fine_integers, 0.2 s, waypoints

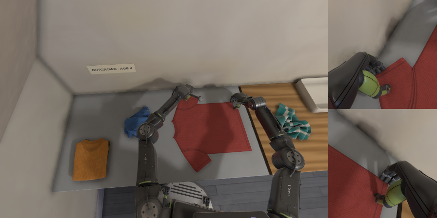R 720 -156 15, 0 0 -100, 96 28 0, 37, tips 15 21 124, 21 73 125, 4 73 125, -12 74 122, -27 76 109. L 710 148 17, 1 -1 -100, -97 24 -1, 37, tips 14 -21 124, 21 -73 125, 4 -74 125, -12 -74 122, -27 -76 109. Base. Camera 121 188 920, 45 10 -89, 22 -98 0
72033,-15646,1537,18809,25161,64,3749,1490,2070,12388,2094,7319,12547,406,7319,12519,-1243,7369,12180,-2747,7579,10929,70963,14824,1695,-19386,24664,-240,3724,1449,-2115,12414,2093,-7327,12550,413,-7350,12496,-1239,-7389,12170,-2739,-7582,10927,0,0,0

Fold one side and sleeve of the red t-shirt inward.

72044,-15683,1207,18821,25174,33,3752,1523,2074,12428,2098,7331,12569,404,7265,12545,-1246,7357,12180,-2740,7564,10929,70963,14824,1295,-19389,24671,-223,3823,1539,-2087,12422,2093,-7333,12568,410,-7353,12542,-1244,-7412,12169,-2734,-7566,10927,1,1,1
